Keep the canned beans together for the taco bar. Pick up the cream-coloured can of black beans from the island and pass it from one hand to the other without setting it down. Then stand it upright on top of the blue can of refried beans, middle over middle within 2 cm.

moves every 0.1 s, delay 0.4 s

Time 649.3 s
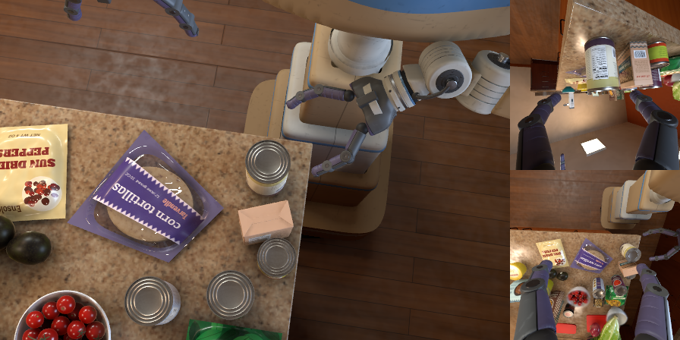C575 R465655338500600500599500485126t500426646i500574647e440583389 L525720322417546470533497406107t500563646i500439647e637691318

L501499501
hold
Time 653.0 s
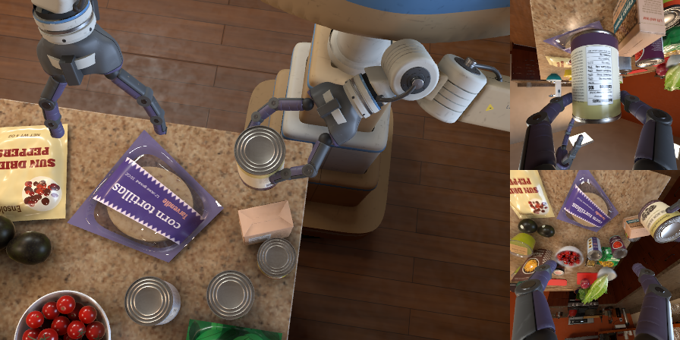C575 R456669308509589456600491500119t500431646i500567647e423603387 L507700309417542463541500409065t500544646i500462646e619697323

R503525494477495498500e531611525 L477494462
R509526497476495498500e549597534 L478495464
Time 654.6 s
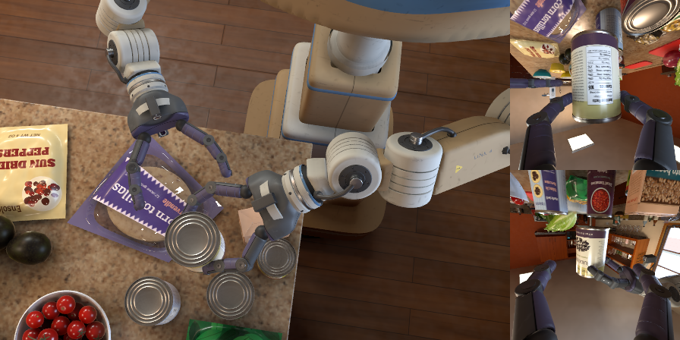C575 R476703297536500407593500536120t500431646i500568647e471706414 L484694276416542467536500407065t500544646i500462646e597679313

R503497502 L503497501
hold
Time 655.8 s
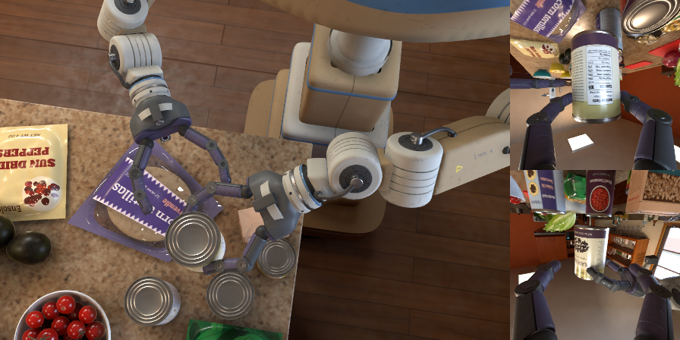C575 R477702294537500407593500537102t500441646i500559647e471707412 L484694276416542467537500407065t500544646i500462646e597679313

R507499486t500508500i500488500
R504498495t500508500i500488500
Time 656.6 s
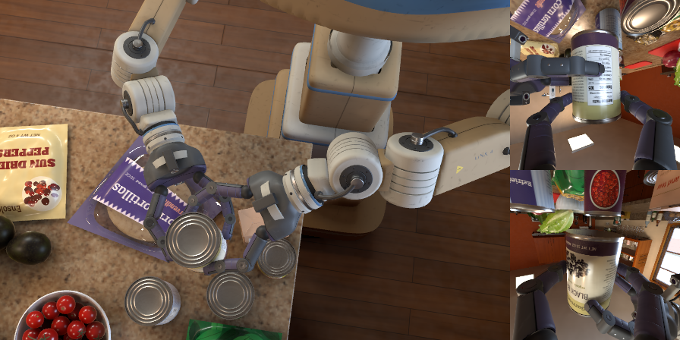C575 R483703276537500407593500537070t500452646i500538647e472711395 L484694276416542467537500407065t500544646i500462646e598679313

Rt500537491
Ri500452480
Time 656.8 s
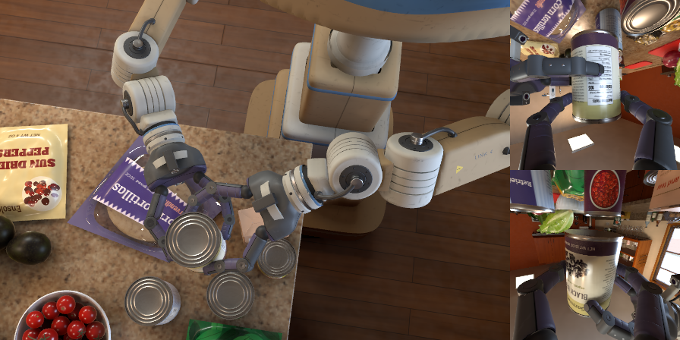C575 R483703276536500407593500536066t500453646i500536646e473711395 L484694276416542467536500407065t500544646i500462646e597679313

hold
L501498501t500474495i500540487
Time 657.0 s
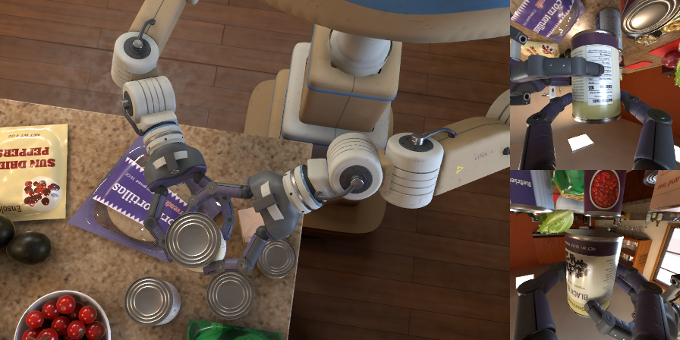C575 R483703276536500407593500536065t500454646i500536646e473711395 L484694276416542467536500407065t500544646i500462646e598679313

Lt500491499i500515498
Lt500501500i500499500
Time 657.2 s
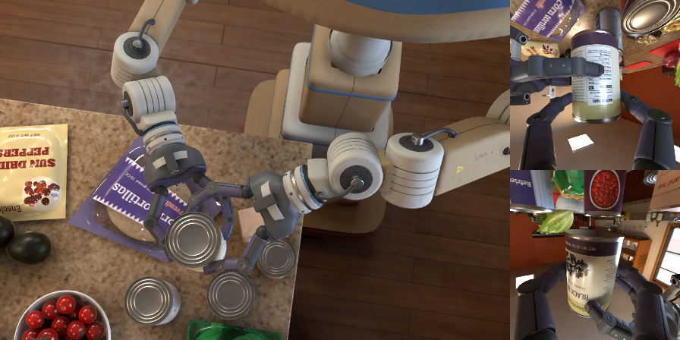C575 R483703276537500407593500537065t500454646i500536646e472711395 L484694276416542467536500407065t500544646i500462646e598679313

Lt500503500i500497500
Lt500504500i500496500
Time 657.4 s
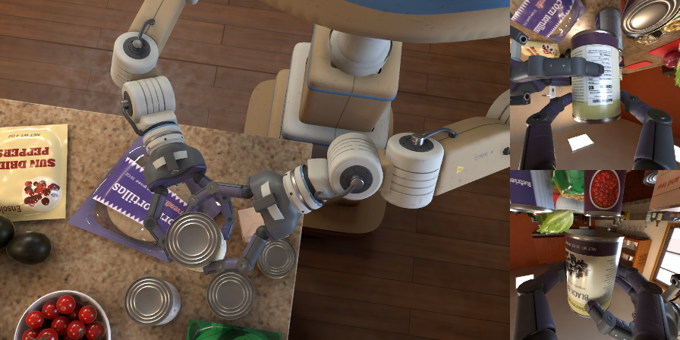C575 R483703276537500407593500537065t500454646i500536646e472711395 L484694276416542467536500407065t500544646i500462646e598679313

Lt500514500i500484500
Lt500511500
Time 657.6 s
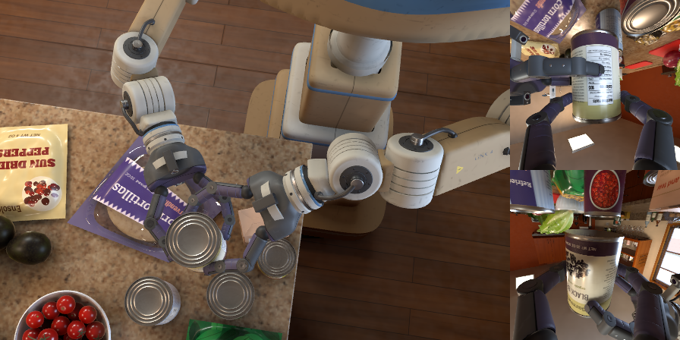C575 R483703276537500407593500537065t500454646i500536646e472711395 L484694276416542467536500407067t500545646i500461646e598679313

Lt500505500i500490500
Lt500499500i500498500
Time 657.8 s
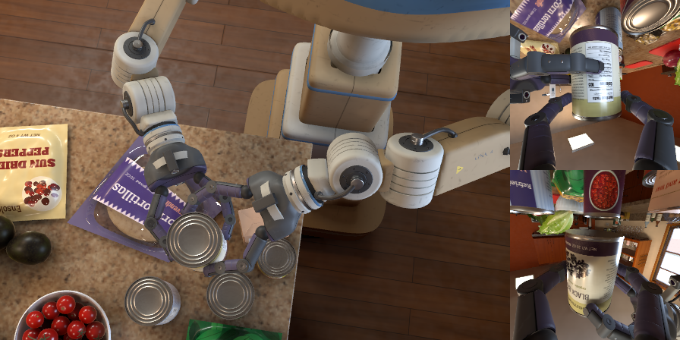C575 R483704276537500407593500537065t500455646i500537646e472711395 L484694276415542467536500407072t500547646i500459646e598679313

Lt500498500
hold
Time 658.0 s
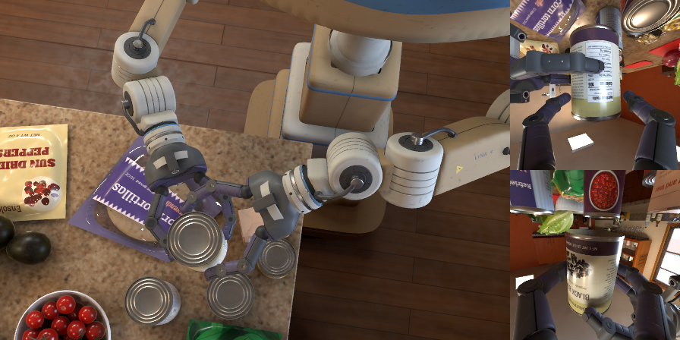C575 R483704276537500407593500537065t500455646i500537646e473711395 L484694276416542467536500407081t500551646i500454647e597679313

L505496502
L509494504
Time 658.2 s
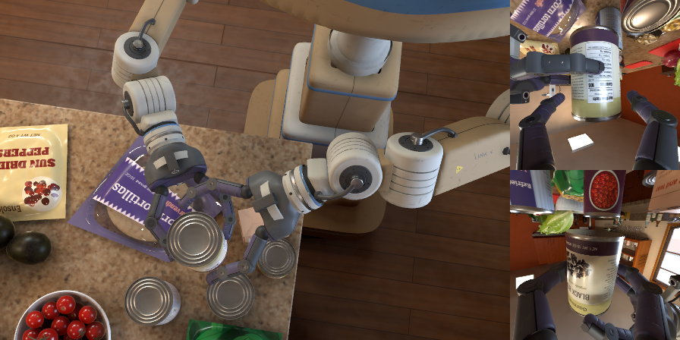C575 R483703276537500407593500537065t500455646i500537646e473711395 L484694276416542467536500407096t500557646i500445647e597679313

L515490506
R501497501 L520486508
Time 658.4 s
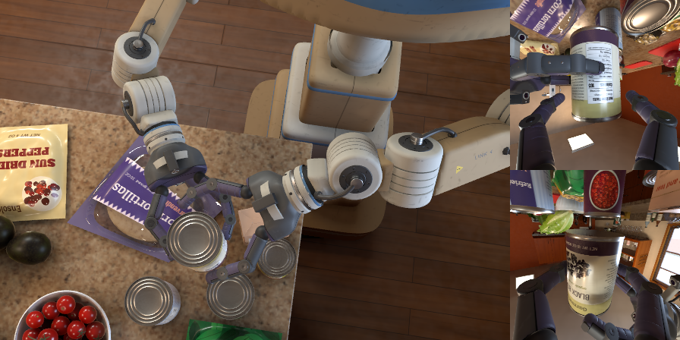C575 R483703276536500407593500536065t500455646i500537646e473711395 L484694276416542467536500407095t500556646i500445647e597679313

R498497498 L526483511
R494498494500502500500 L531482513
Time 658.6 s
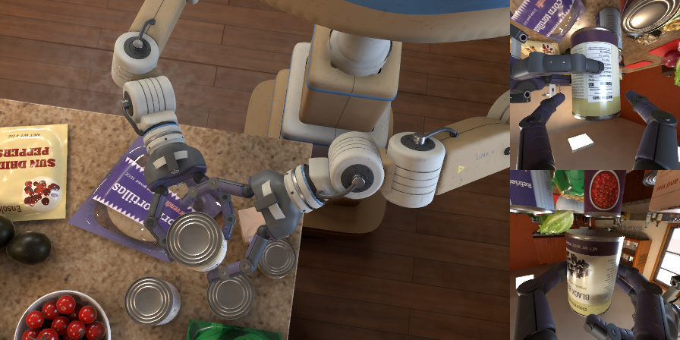C575 R483703276536500407593500536065t500455646i500537646e473711395 L485693276416542467536500407094t500556646i500445647e598679313

R488498488500505500500e502502487 L534484514
R483497483500506500500e503502482 L536485514
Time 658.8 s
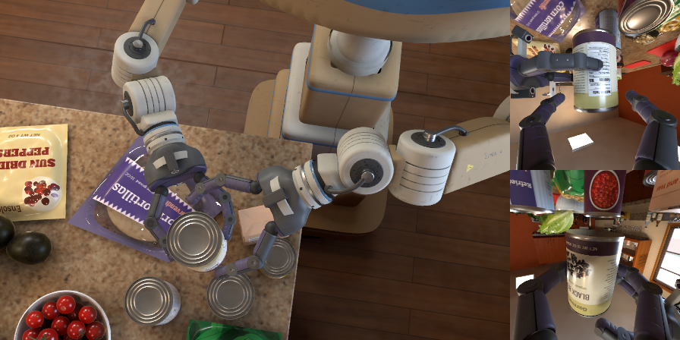C575 R483703276537500407593500537065t500455646i500537646e473711395 L488691277416542467537500407094t500556646i500445647e600680312

R478498478500508500500e500500478 L539486515
R475499475500508501500e497499477 L539488516
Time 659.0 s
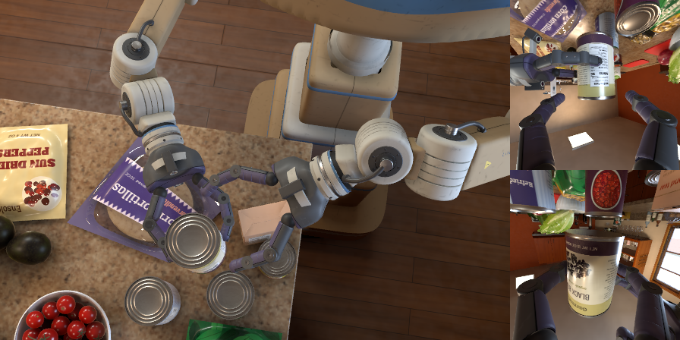C575 R482703275536500407593500536065t500455646i500537646e472711394 L494688280416542466537500407094t500556646i500445647e604682312

R477500477500507501500 L535490515
R478501479500506500500 L530491512
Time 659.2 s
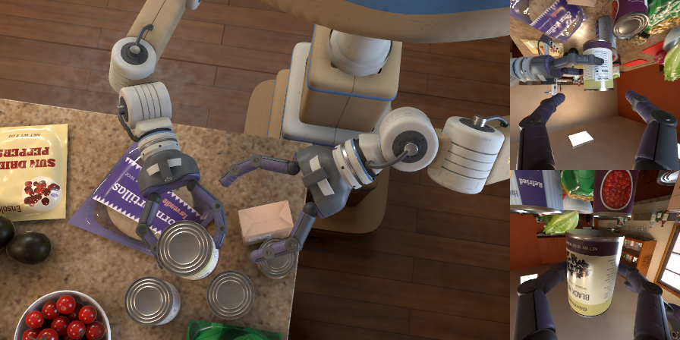C575 R479703272532500405595500532065t500455646i500537646e472711392 L501685282416542466537500407094t500556646i500445647e609683311

R484502485 L521493509
R488501489 L514495506
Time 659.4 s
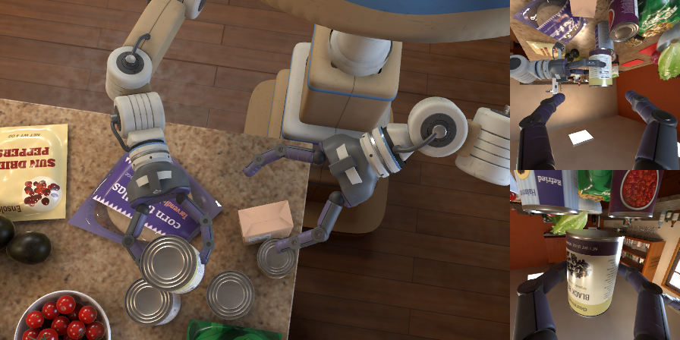C575 R474704267527500404596500527065t500455646i500537646e473711388 L510682285416542466537500407094t500556646i500445647e614684311

R494500494 L507497504
R497500497
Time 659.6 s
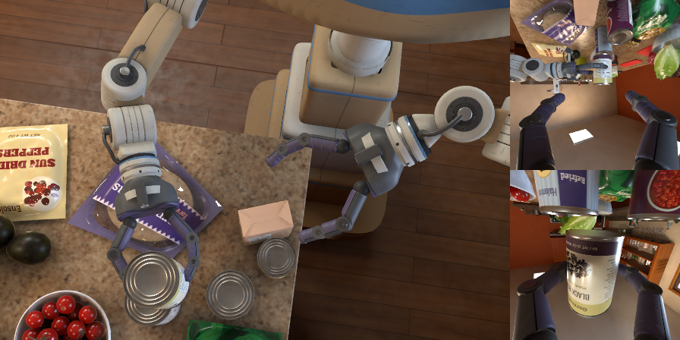C575 R468704262523500403597500523065t500455646i500537646e472711383 L517680288416542466537500407094t500556646i500445647e619685310

L502499502
hold
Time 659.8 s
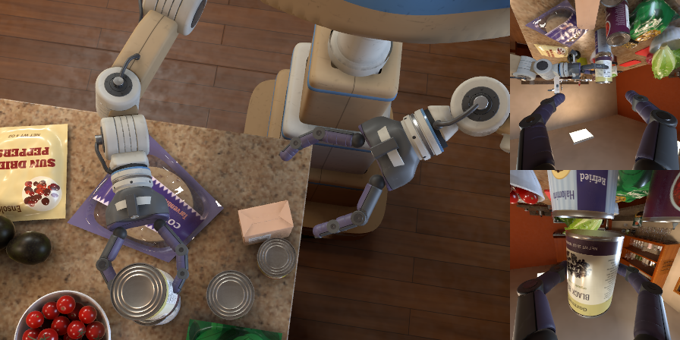C575 R465705258521500402598500521065t500455646i500537646e470710380 L520679290416542466537500407094t500556646i500445647e622684309

hold
hold
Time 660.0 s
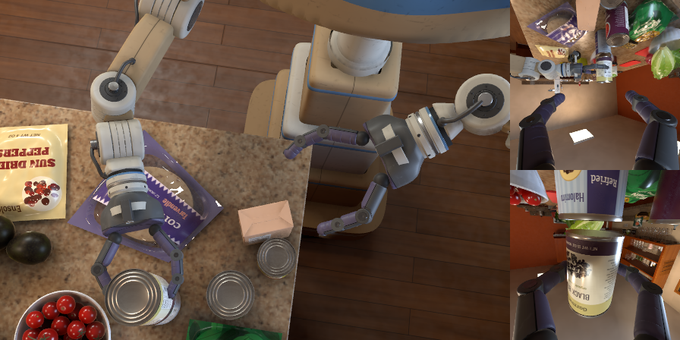C575 R463706257521500402598500521065t500455646i500537646e469709378 L521679290416542467537500407094t500556646i500445647e623683309

hold
hold
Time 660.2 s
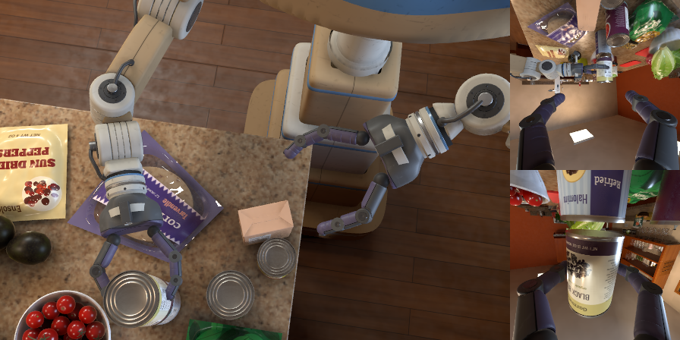C575 R463706257521500402598500521065t500455646i500537646e468709377 L521679290416542467537500407094t500556646i500445647e623683309

R501496501
hold
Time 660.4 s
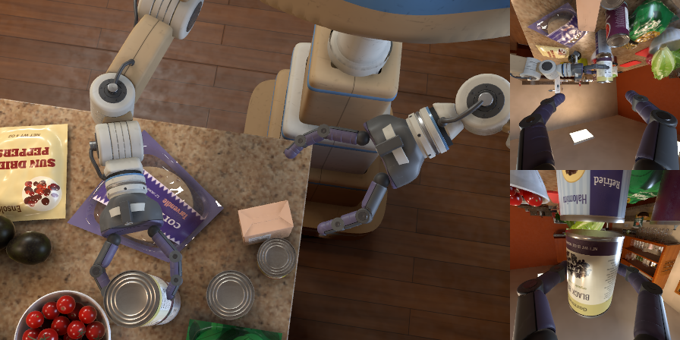C575 R463706257521500402598500521065t500455646i500537646e468709377 L521679290416542467537500407094t500556646i500445647e623683309

hold
hold
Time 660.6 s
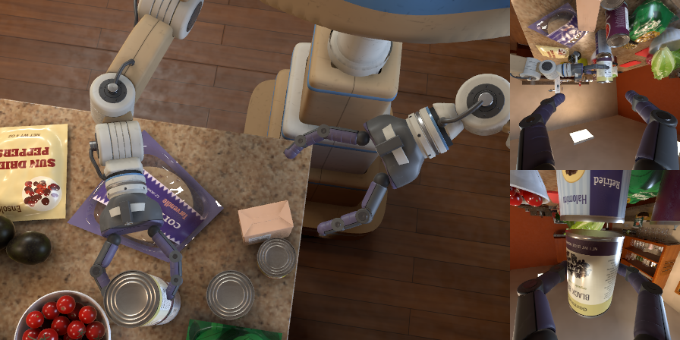C575 R463706257521500402598500521065t500455646i500537646e468709377 L521679290416542467537500407094t500556646i500445647e623683309

R501499502
R500501502500501500500
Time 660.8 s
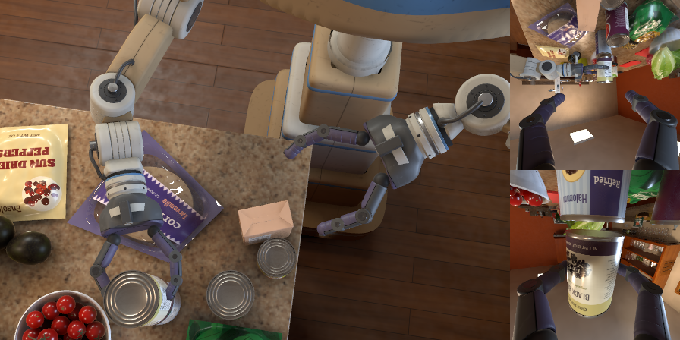C575 R463706257521500402598500521065t500455646i500537646e468709377 L521679290416542467537500407094t500556646i500445647e623683309

R500502502
R501503501
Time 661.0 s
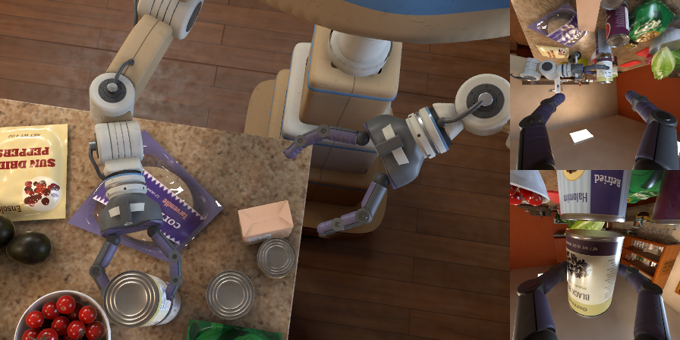C575 R463706257521500402598500521065t500455646i500537646e468709377 L521679290416542467536500407094t500556646i500445647e623683309

R501503501
R501502501
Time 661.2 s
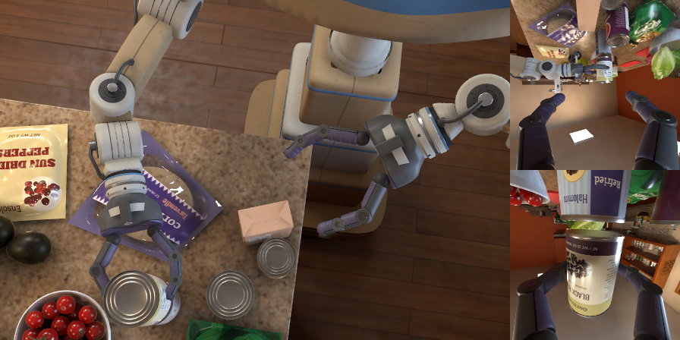C575 R463706257521500402598500521065t500455646i500537646e468709377 L521679290416542467536500407094t500556646i500445647e623683309

R502501501499500501500
R502501501
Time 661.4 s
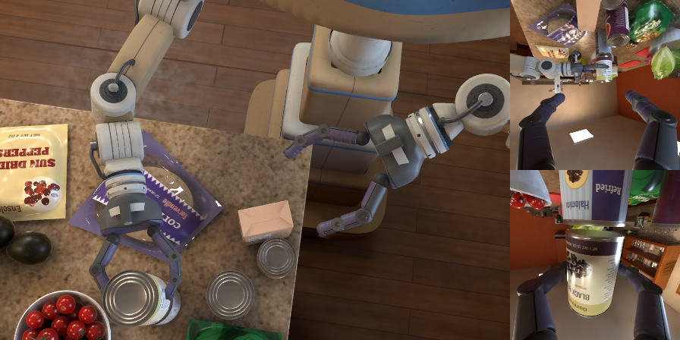C575 R462707257520500402598500520065t500455646i500537646e468709378 L521679290416542467536500407094t500556646i500445647e623683309

R501502502
R501504502
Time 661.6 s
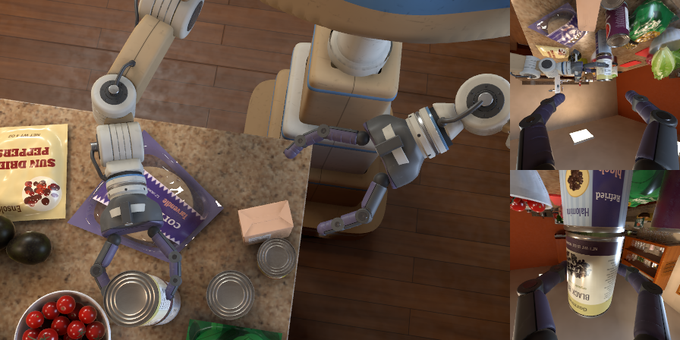C575 R462709257520500402598500520065t500455646i500537646e469709378 L521679290416542467537500407094t500556646i500445647e623683309

R501498501500500500500
hold
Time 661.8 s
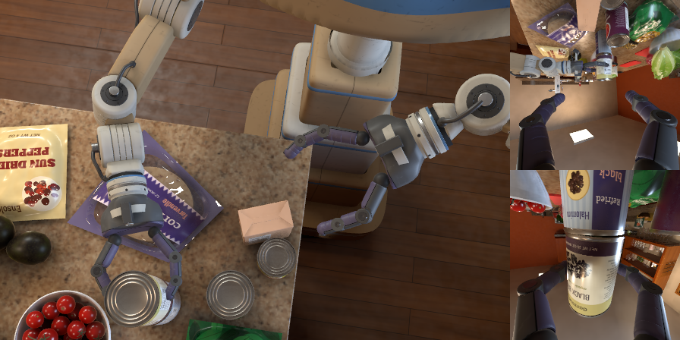C575 R462709257520500402598501520065t500455646i500537646e469709378 L521679290416542467537500407094t500556646i500445647e623683309

hold
hold
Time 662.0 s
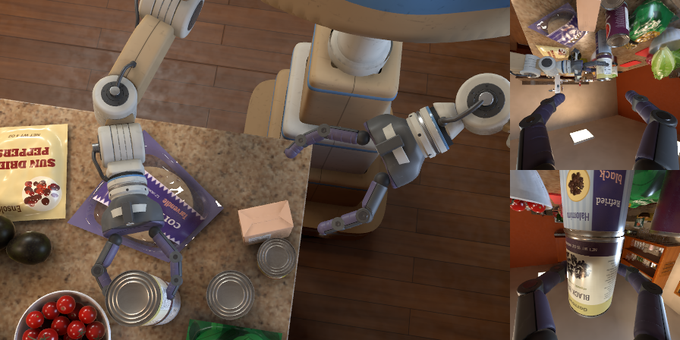C575 R462709257520499402598501520065t500455646i500537646e469709378 L521679290416542467537500407094t500556646i500445647e623683309

hold
hold
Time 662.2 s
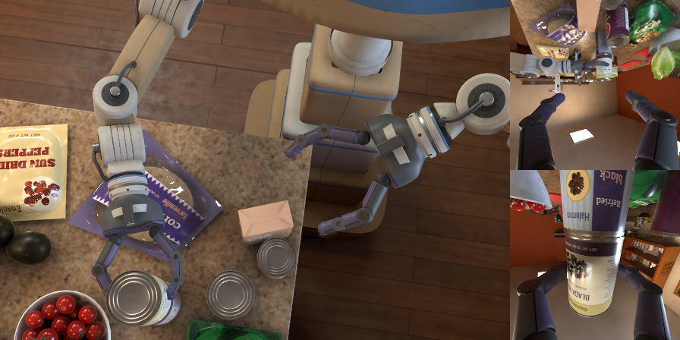C575 R462709257520499402598502520065t500455646i500537646e468709378 L521679290416542467536500407094t500556646i500445647e623683309

Rt500533493i500453481
R501499501501500499500t500516498i500475494
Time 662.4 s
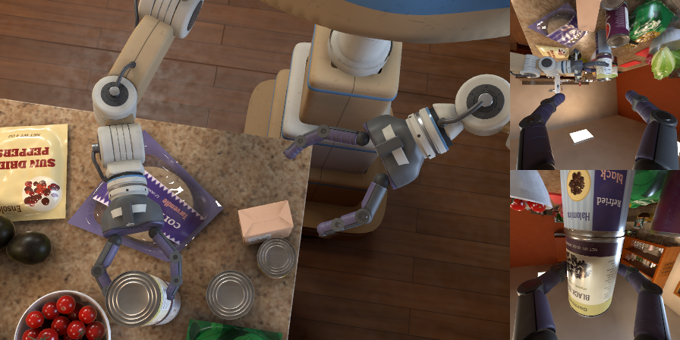C575 R462709257520499402598502520065t500455646i500537646e468709378 L521679290416542467537500407094t500556646i500445647e623683309

Rt500499500i500500501
Rt500498500i500502500
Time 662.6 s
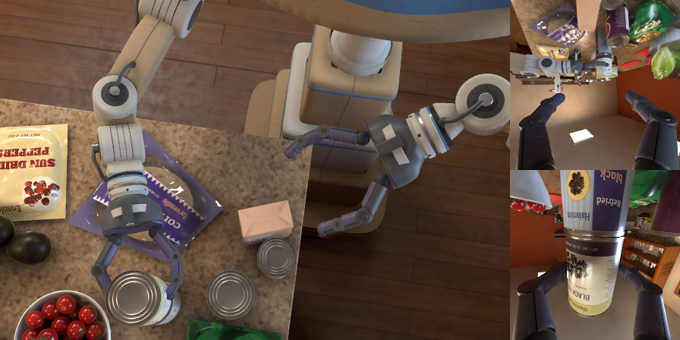C575 R462709257520499402598501520065t500455646i500537646e468709378 L521679290416542467537500407094t500556646i500445647e623683309

Rt500496500i500504500
Rt500489500i500514499
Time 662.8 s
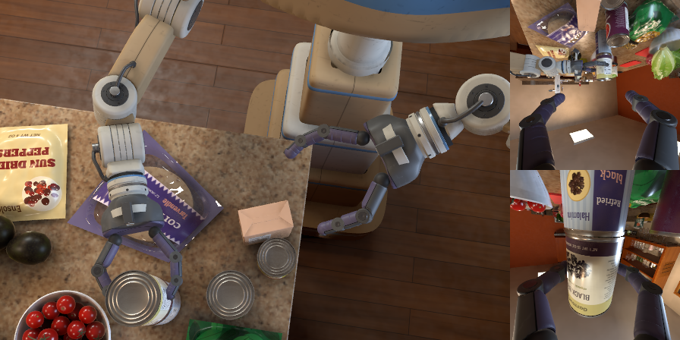C575 R462709257520499402598501520065t500455646i500537646e468709378 L521679290416542467537500407094t500556646i500445647e623683309

Rt500487500i500520499
Rt500494500i500514499
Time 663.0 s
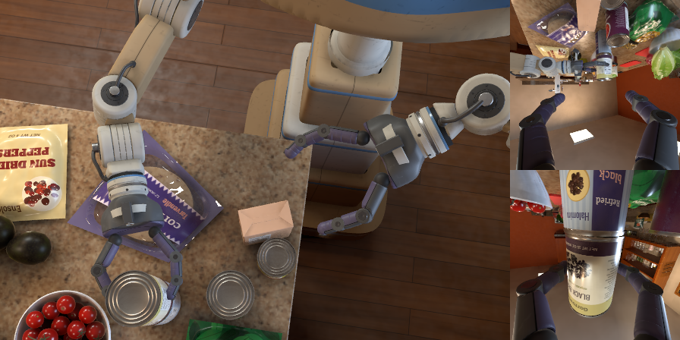C575 R462709257520500402598501520069t500454646i500539647e468709378 L521679290416542467536500407094t500556646i500445647e623683309

Ri500505500
Rt500502500
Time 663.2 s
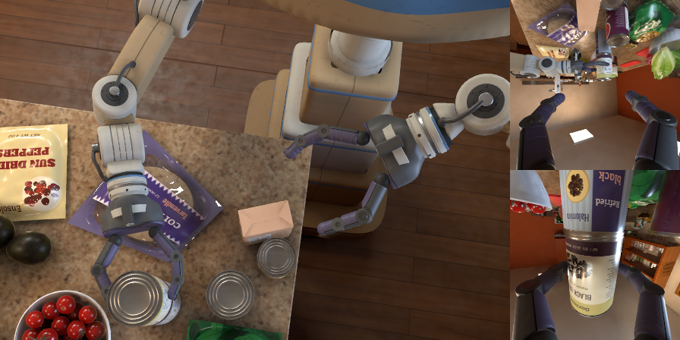C575 R462709257520500402598500520074t500451646i500541647e468709378 L521679290416542467536500407094t500556646i500445647e623683309

hold
Ri500499500
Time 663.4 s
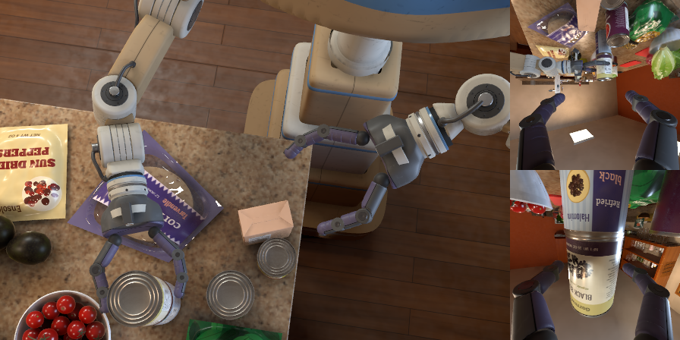C575 R462709257520500402598500520096t500442646i500555647e468709378 L521679290416542467537500407094t500556646i500445647e623683309

hold
R501497503
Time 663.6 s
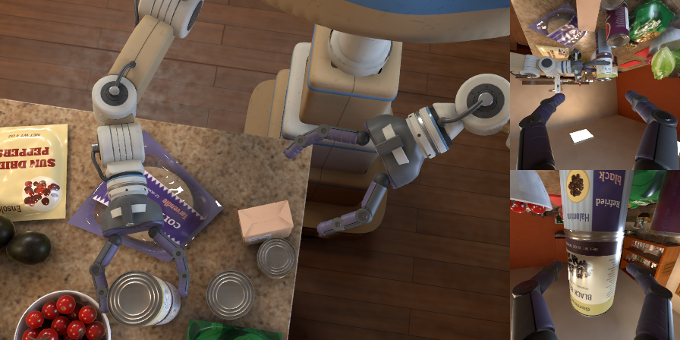C575 R462709257520500402598500520098t500442646i500557646e468709378 L521679290416542467537500407094t500556646i500445647e623683309

R500496506
R499494512
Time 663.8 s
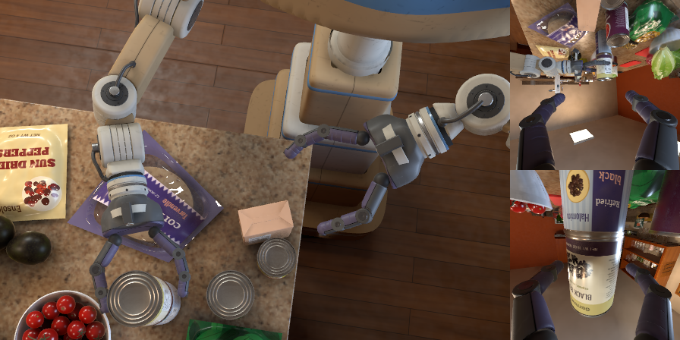C575 R462709257520500402598500520096t500443646i500556647e468709378 L521679290416542467537500407094t500556646i500445647e623683309

R498492517
R497490522
R496487527
